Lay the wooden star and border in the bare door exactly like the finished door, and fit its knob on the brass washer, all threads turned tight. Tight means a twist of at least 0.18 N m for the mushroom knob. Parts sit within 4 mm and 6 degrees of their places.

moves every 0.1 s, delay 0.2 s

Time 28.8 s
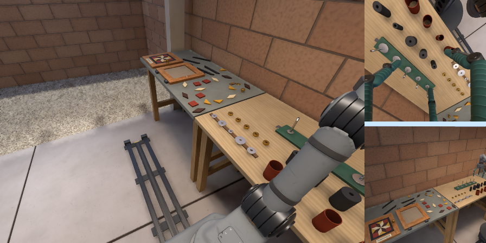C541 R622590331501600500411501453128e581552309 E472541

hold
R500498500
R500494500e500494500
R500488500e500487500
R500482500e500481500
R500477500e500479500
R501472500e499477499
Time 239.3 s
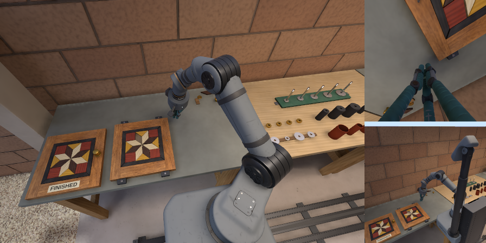C552 R491678400488597520408497461006e525572346 E490552

R543500544509489500500e532514511
R543499543510488500500e532514511
R543499543510488500500e532518512
R542500544510489499500
R542500544510489499500
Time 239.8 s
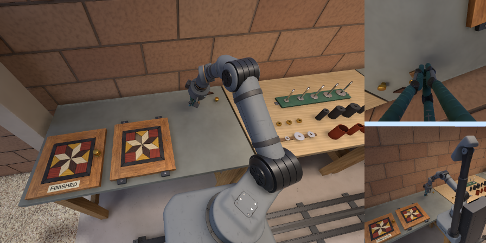C552 R514678424482593532418505442006e542578353 E490552

R543500544510489499500
R543500543511489499500
R539499541511490498500
R535499537510491498500
R527501530508493499500
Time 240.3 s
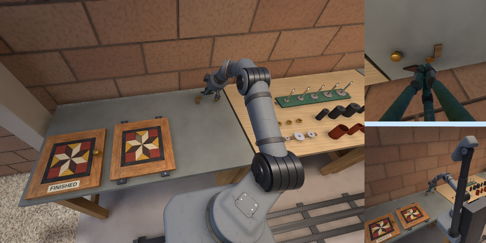C552 R538677447476587544432517429006e558591361 E490552

R521505523506495499500
R514506515505496499500
R507507509
R503505504502499499500
hold
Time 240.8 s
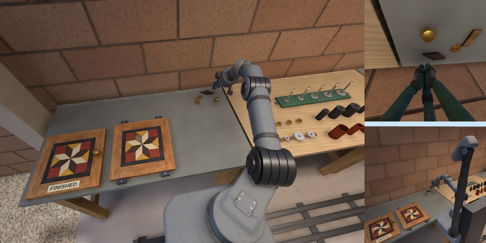C552 R552679462473582551442528424006e566605367 E490552

hold
hold
hold
hold
R502507503
R505513505
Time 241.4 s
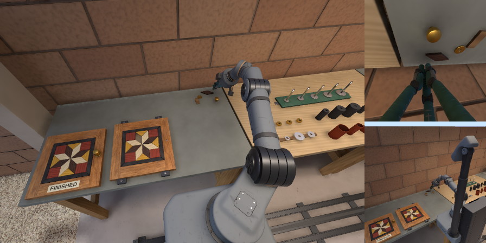C552 R553680463473581552443530424006e567607368 E490552

R504515504
R501513502
R500509499
R500506499
R498504497
